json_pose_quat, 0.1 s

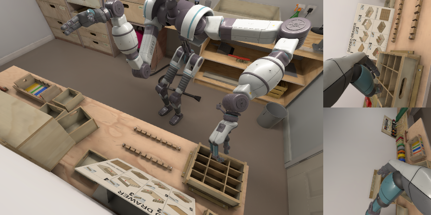R 731 -37 539, 72 69 8, 67 -67 -32, 119, tips 21 -14 152, 30 130 154, 6 130 155. L 556 765 152, 8 57 -82, -99 16 1, 28, tips 21 -34 153, 30 -82 155, 6 -82 154. Base. Camera 982 757 849, -46 -44 -77, -71 70 3
{"right": {"position": [0.731, -0.037, 0.539], "rotation": [0.379, -0.663, -0.149, -0.628], "gripper": 0.119, "thumb": [0.021, -0.014, 0.152], "index": [0.030, 0.130, 0.154], "middle": [0.006, 0.130, 0.155]}, "left": {"position": [0.556, 0.765, 0.152], "rotation": [0.226, -0.618, 0.727, 0.198], "gripper": 0.028, "thumb": [0.021, -0.034, 0.153], "index": [0.030, -0.082, 0.155], "middle": [0.006, -0.082, 0.154]}, "base": [0.000, 0.000, 0.000]}

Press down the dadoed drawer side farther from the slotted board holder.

{"right": {"position": [0.731, -0.037, 0.538]}, "left": {"position": [0.561, 0.784, 0.161], "rotation": [0.239, -0.569, 0.765, 0.181], "thumb": [0.021, -0.033, 0.153], "index": [0.030, -0.083, 0.155]}}
